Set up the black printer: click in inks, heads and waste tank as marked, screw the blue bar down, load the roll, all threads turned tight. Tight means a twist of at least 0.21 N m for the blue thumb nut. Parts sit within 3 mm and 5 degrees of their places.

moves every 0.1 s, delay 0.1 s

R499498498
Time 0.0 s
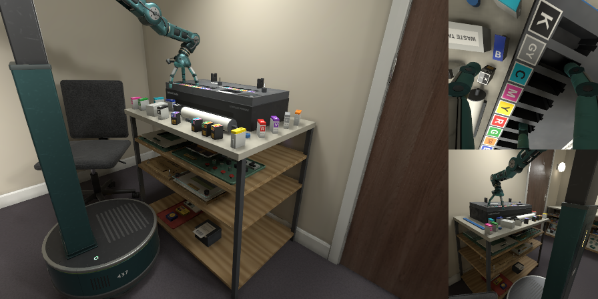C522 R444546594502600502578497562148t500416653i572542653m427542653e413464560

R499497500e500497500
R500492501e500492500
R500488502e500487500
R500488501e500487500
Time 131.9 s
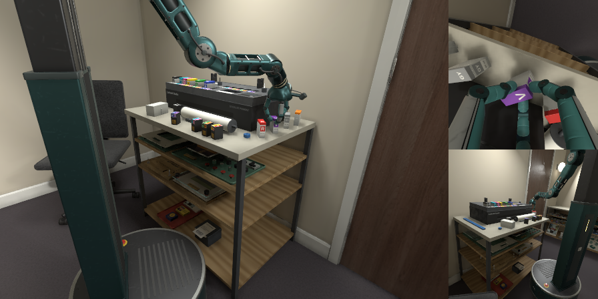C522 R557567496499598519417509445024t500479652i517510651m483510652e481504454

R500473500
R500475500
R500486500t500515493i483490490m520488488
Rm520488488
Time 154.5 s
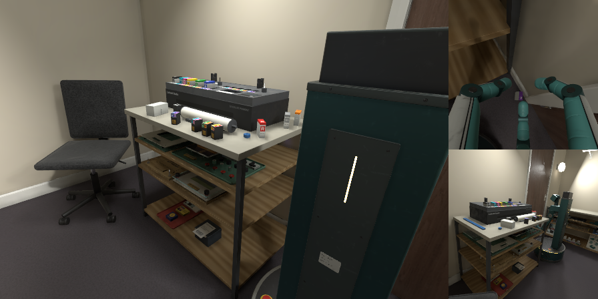C522 R632663497499574567598515485046t500469652i527515653m473516653e623671419

R504526500501493492500
R506538499501490489500
R507543498501489487500
R508549498501487485500
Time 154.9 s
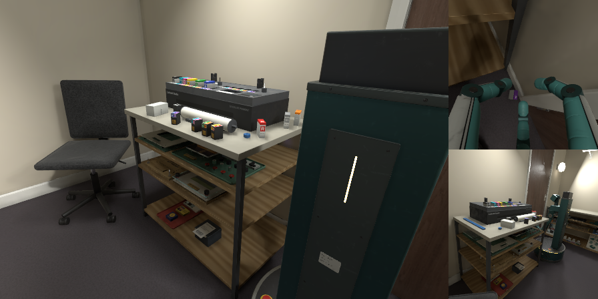C522 R634677497501574568600501498044t500470652i526515653m474515653e620673414

R508552498502485484500
R508553498502485483500
R509553497502484482500
R509553497501483482500
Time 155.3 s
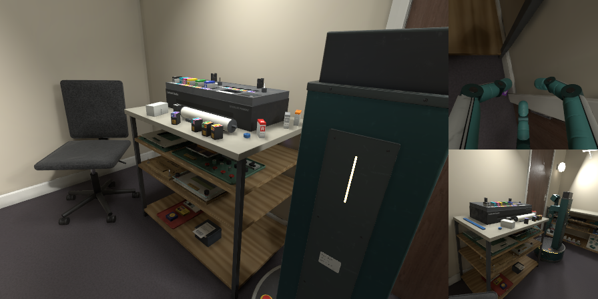C522 R637699496503572570595477519044t500470652i526515653m474515653e616675408

R510553496501483481500
R510554496501482480500
R510555496501480478500
R510556495501478477500
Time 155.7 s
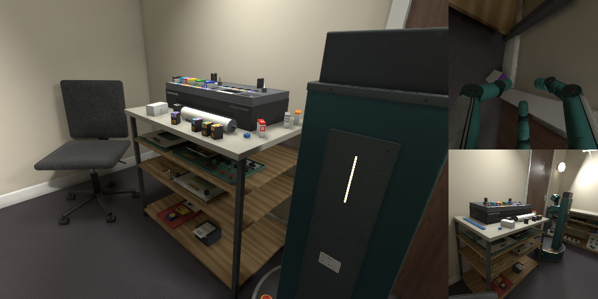C522 R642722494505570571577452542044t500470652i526515653m474515653e615675406

R511555495501478476500
R511552495500478477500
R510546495500478478500
R510539496500480480500
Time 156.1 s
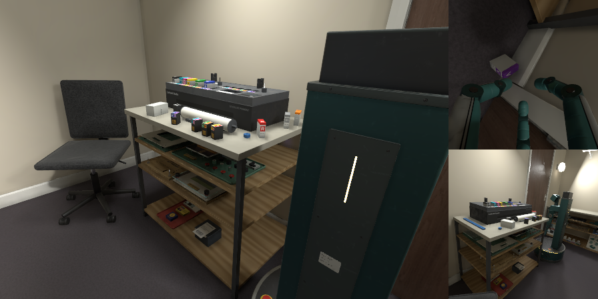C522 R647746492504568573536431562044t500470652i526515653m474515653e615675408

R509533497500483482500
R508527498499485485500
R506522498499487488500
R506517499499490490500
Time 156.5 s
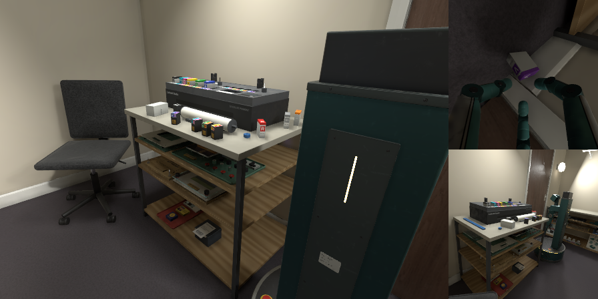C522 R649756491503568573510427568044t500470652i526515653m474515653e617674411

R504513499499493493500
R503506500500497496500
R501502500
hold
